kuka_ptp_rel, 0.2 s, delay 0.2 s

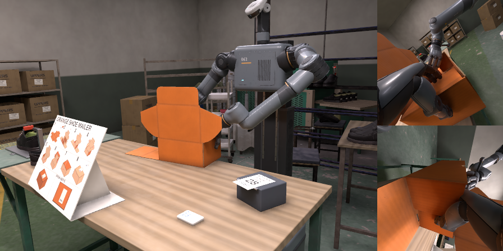R joints -3 43 -9 106 89 -48 -122, 558 -252 849, 79 15 -59, -19 98 -1, 0, tips 17 38 123, 24 54 124, 6 51 125, -13 50 120. L joints 71 47 -106 95 -2 12 72, 495 -54 870, 3 -29 -96, -16 94 -29, 77, tips 17 0 123, 28 -93 124, 6 -94 125, -17 -93 121. Torso joints 696. Base. Camera 1584 755 1239, -75 -63 -21, -64 77 -4

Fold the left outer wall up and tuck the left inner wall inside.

R: PTP_REL {A1 0.37, A2 -0.12, A3 -0.42, A4 -0.05, A5 -0.53, A6 0.18, A7 0.49}
L: PTP_REL {A1 1.01, A2 -1.14, A3 -1.40, A4 -1.07, A5 0.43, A6 0.81, A7 0.97}
L: GRIP(75.9)
L: SET_index({index_x 0.2, index_y 1.2, index_z -0.3})
